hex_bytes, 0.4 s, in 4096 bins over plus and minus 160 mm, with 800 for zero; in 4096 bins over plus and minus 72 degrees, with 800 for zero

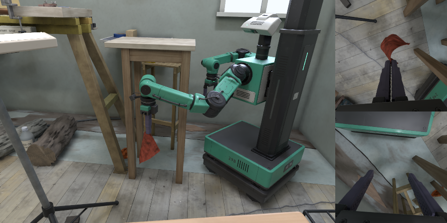R 286 506 1359, 0 100 0, -78 0 -62, 80. L -77 498 903, 0 100 0, 37 0 93, 2. Camera 923, 1 40 92, 100 -2 0

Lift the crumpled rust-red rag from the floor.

8037FD66E8008008000008037FF664800800800F4D
